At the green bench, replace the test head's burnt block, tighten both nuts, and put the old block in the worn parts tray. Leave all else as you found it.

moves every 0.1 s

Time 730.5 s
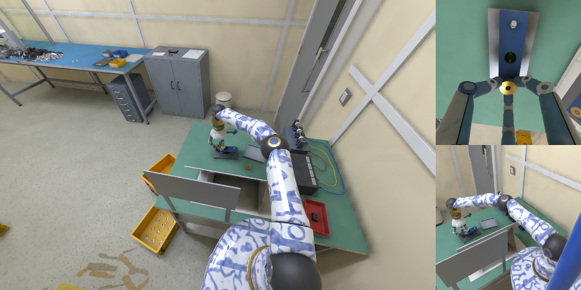C549 R502674399499600500442499418023t500480646i517509646m483510646e551603334 E511549

R500500500500557500500
R500500500500557500500
R500500500500557500500e498497500
R500500500500557500500
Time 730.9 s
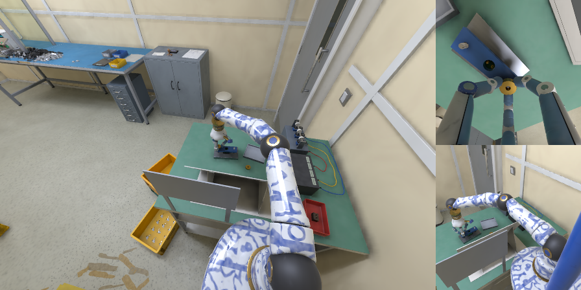C549 R502674399499600501401499490023t500480646i516509646m483510646e550601333 E511549

R501500500500558500500
R500500500500557500500
R501500500500557500500e498498500
R501500500500557501500
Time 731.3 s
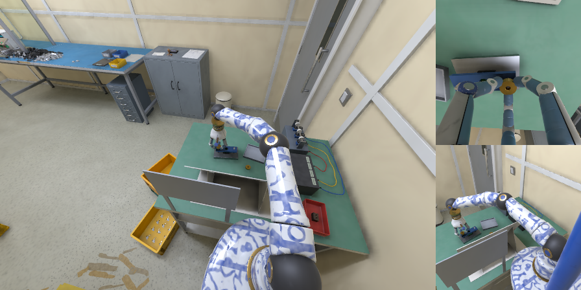C549 R503674398500600501427499568023t500480646i516509646m482510646e549599333 E511549

R500500500500557501500
R500500500500557500500
R501500500499557500500e496496499
R501500500500557500500
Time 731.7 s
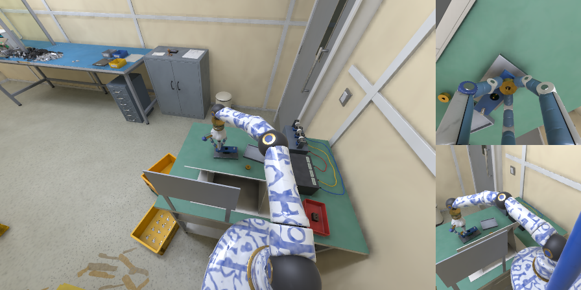C549 R503674398500600500503500600023t500480646i517509646m483510646e547597332 E511549

R501501499500557500500t500512495i484492492m515488491
R500500499500557500500e497495499
R500500500500557500500
R500501499500558500500
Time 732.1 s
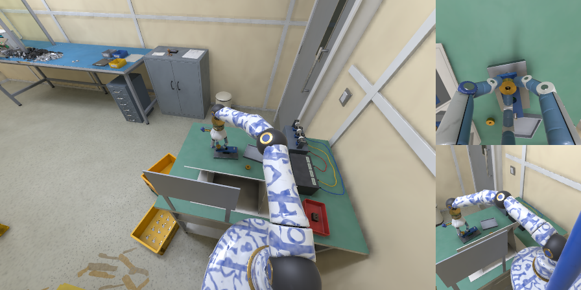C549 R502675398501600500577499563023t500480646i516509646m482509646e545594332 E511549

R500500499500557500500e496495499
R500500500500557500500
R499501500500557500500
R499500500500557500500
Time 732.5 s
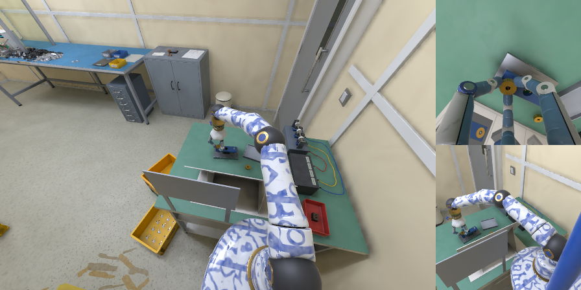C549 R502675398501600499599499483023t500480646i516509646m482509646e543592331 E511549

R500500500500553500500e496496498
R499500500500533500500
R499500500500512500500
hold
